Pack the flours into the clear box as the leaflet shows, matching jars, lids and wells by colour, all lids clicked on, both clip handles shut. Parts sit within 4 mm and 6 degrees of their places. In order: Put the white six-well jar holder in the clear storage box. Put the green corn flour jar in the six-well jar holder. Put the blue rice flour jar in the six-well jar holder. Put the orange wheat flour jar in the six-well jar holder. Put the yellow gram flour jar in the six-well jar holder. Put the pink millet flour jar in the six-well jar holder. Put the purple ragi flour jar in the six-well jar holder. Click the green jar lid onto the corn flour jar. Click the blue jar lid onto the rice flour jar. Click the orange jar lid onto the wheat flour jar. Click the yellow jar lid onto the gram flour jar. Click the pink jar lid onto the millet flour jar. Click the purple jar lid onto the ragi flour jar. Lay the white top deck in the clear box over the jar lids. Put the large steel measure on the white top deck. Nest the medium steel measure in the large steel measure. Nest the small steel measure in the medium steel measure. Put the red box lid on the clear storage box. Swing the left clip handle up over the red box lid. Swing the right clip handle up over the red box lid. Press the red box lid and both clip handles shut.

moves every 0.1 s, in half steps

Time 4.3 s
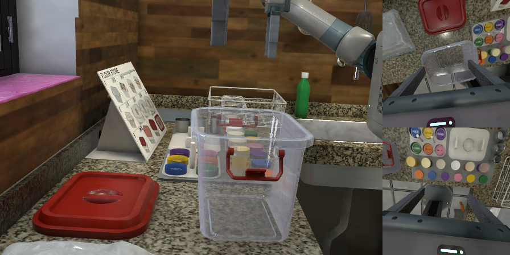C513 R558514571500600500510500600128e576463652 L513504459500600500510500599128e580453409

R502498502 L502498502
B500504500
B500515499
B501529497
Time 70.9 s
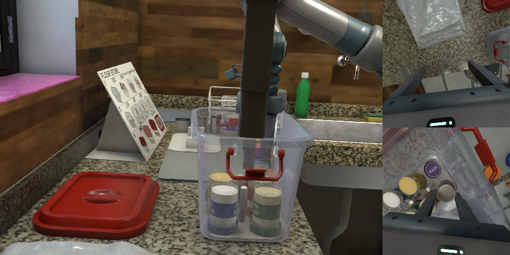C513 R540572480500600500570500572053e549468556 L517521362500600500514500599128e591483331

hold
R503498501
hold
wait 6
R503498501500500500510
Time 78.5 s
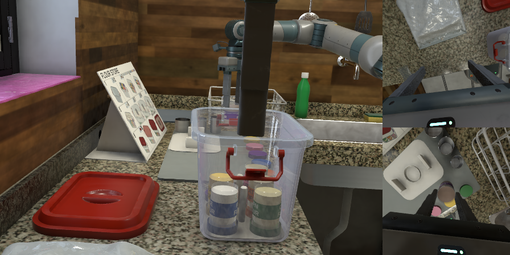C513 R537561622500600500573501568053e619494647 L517520363500600500514500599128e591483331

R488424398
R486442382
R485450378500498500500e438448462
R487452377e437446459
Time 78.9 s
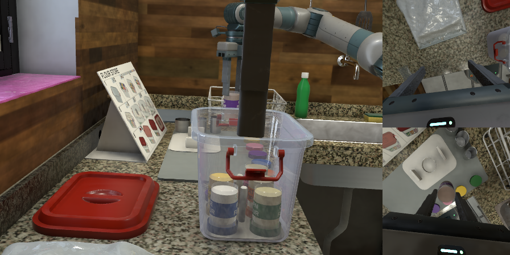C513 R535550606500600500573500569053e610485642 L517521362500600500514500599128e591483331

R489452377e435446453
R486452376e431448448
R486456376e431448442
R486454376498498501500e431448437
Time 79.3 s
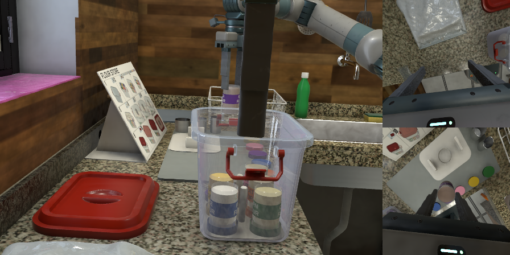C513 R531541581500600500572500569053e599475633 L517521362500600500514500599128e591483331

R487454377e431448431
R487452377e434448426
R487452377500498500500e434450421
R487454377e437452416
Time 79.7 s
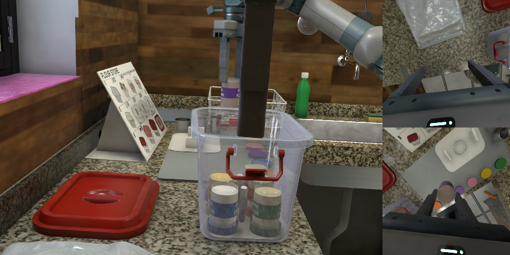C513 R529533558500600500572500570053e587465620 L517521362500600500514500599128e591483331

R487454377e439454411
R487454377e445458409
R487454377498498501500e448460406
R487456377e451464401
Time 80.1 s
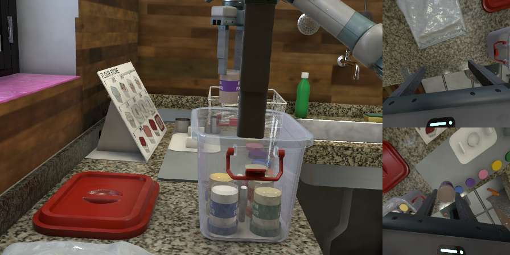C513 R526525536500600501571499570053e577457604 L517521362500600500514500599128e591483331

R485458378e454466398
R486466376e454472393
R486474374e455478391
R485484372499498503500e456486386
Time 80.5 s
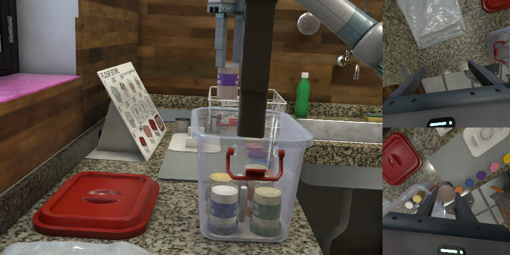C513 R523518513501600500571499571053e569451585 L517521362500600500514500599128e591483331

R485492372e457494384
R487496371e461500382
R487496377e465504383
R489498396e473506399
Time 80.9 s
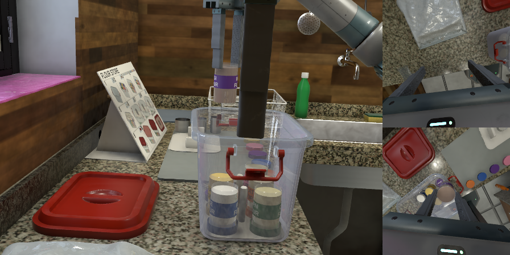C513 R520518490500600501570500571053e562450564 L517521362500600500514500599128e591483331

R494498422498498501500e481508422
R497498456
hold
hold
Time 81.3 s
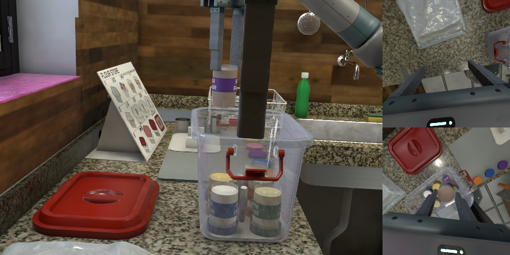C513 R518518479500600500570500572053e560450554 L517521362500600500514500599128e591483331

hold
hold
hold
hold
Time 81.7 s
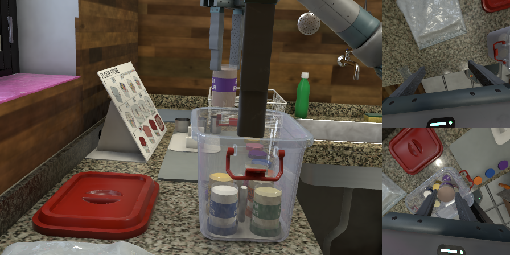C513 R518518479500600500570500572053e560450554 L517521362500600500514500599128e591483331

R503498503
R504498505
hold
hold
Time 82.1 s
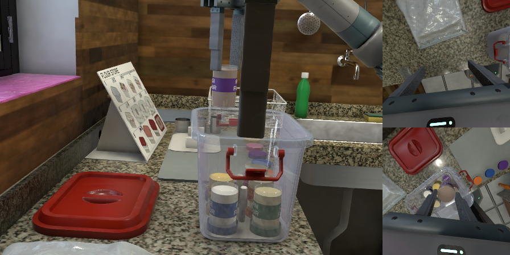C513 R518518479500600500570500572053e560450555 L517521362500600500514500599128e591483331

hold
R504520501
R504546501
R505580502
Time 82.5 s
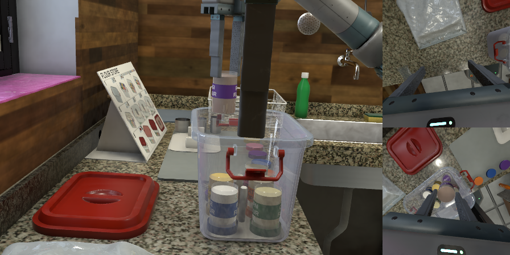C513 R519523479500600500570500572053e559452555 L517521362500600500514500599128e591483331

R505600502e473540503
R505614502e470544500
R504616501e469548496
R504616501500500500500e466554495
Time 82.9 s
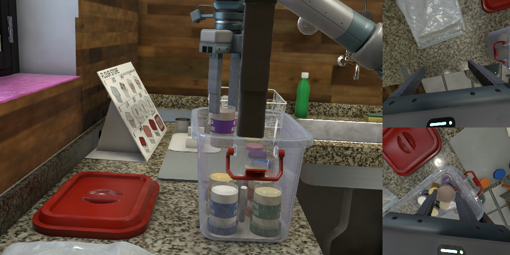C513 R519543479500600500570500572053e554459556 L517521362500600500514500599128e591483331

R503616503e468556494
R503608503
R503598503
R503574501
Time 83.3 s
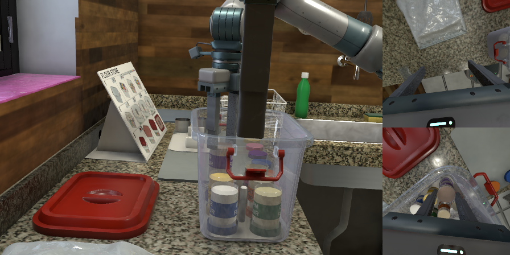C513 R519563479500600500570500572053e549468555 L517521362500600500514500599128e591483331

R503552501
R501534502
R503530501
R501528502
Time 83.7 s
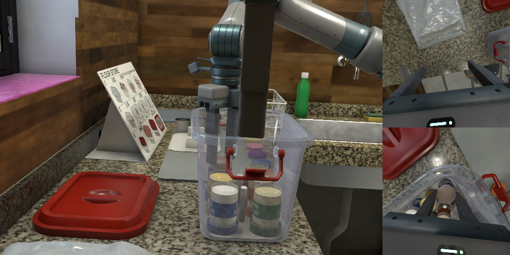C513 R519570479500600500570500572053e547473555 L517521362500600500514500599128e591483331

R501526502
R501516502
hold
hold
hold
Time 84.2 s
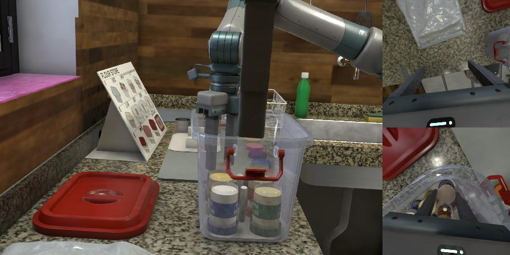C513 R518573479500600500570500572053e546475554 L517521362500600500514500599128e591483331

R503500501500500500510
hold
hold
hold
R503482503e505488496
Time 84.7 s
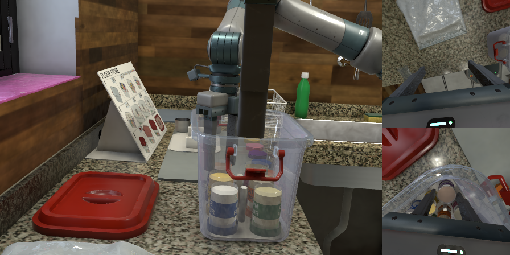C513 R518574479500600500570500572063e546475554 L517521362500600500514500599128e591483331

R503454503
R503420501
R503392501
R503374503
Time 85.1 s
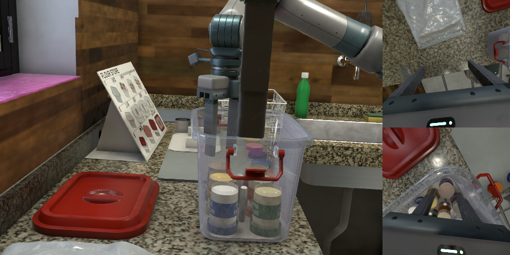C513 R519562479500600500570500572063e549469555 L517521362500600500514500599128e591483331

R502366506e531440504
R506376523
R516394552
R524426587
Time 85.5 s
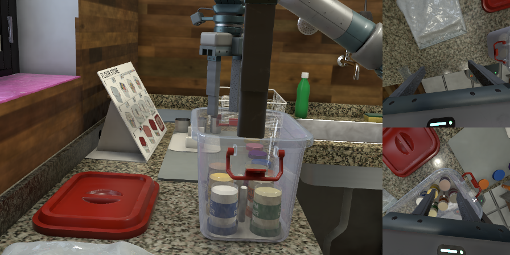C513 R519540483500600500570500572063e555458560 L517521362500600500514500599128e591483331

R529458615500502500500e537478601
R532486629e539490611
R535500632e542500615
R534510628e543510612
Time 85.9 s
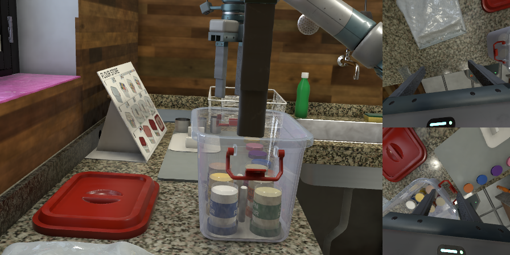C513 R524535504499600500570501571063e563455580 L517521362500600500514500599128e591483331

R533518626e545518609
R533528626e546526607
R533538626502502499500e547532604
R533544624e550538601
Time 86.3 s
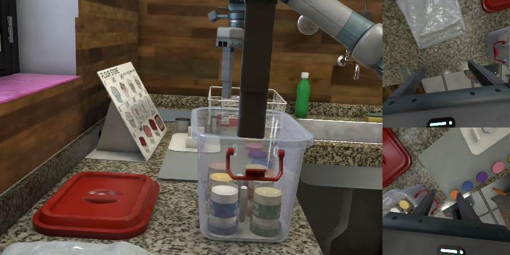C513 R530540527499600500570501571063e572459600 L517521362500600500514500599128e591483331

R533546624e553542598
R532546622e558544594
R532546622499502498500e562548593
R532546622e567552589
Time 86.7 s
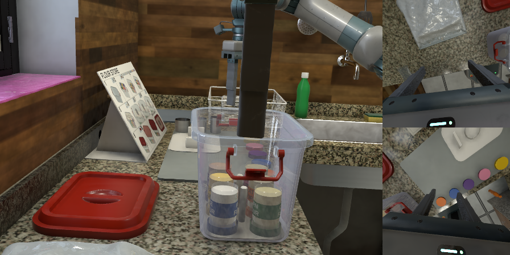C513 R535548548500600500571501570063e583467618 L517521362500600500514500599128e591483331

R532544622e571554583
R533546624e576556577
R532544622e578556572
R532546622502502499500e581558567
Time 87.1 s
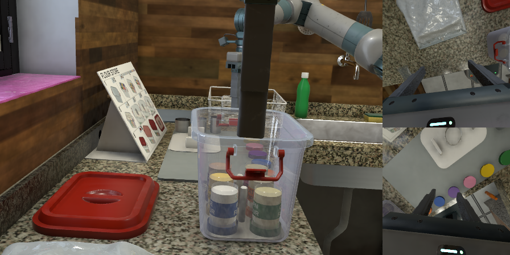C513 R541557570500600499571501570063e598477633 L517521362500600500514500599128e591483331

R532546622e583560562
R532546622e585560555
R532546622e585560549
R532546622
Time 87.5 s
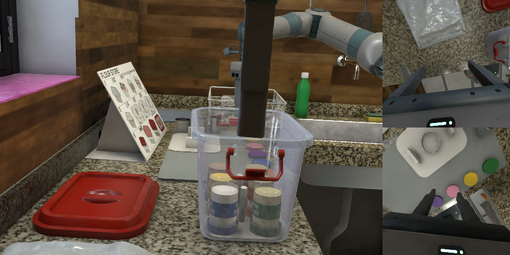C513 R546565592500600499572501570063e613488644 L517521362500600500514500599128e591483331

R532546622503502501500e581572537
R532544622
R532546622
R532546622502502499500
